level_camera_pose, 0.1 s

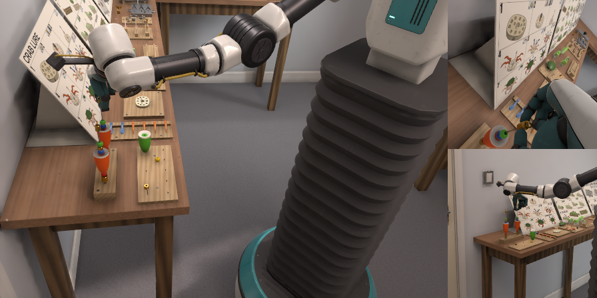R -243 509 763, 0 100 0, -44 0 90, 2, tips 18 33 106, 19 57 107, 6 43 74, -10 40 66, -22 39 59. Base. Camera 691, 6 62 78, 100 -10 0
R439627441500600500456500590002t500500500i500500500m500500500r500500500l500500500 B500500500

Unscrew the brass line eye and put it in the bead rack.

R439627441500600500456500590000t501506497i501495497m500500497r500500497l501501497
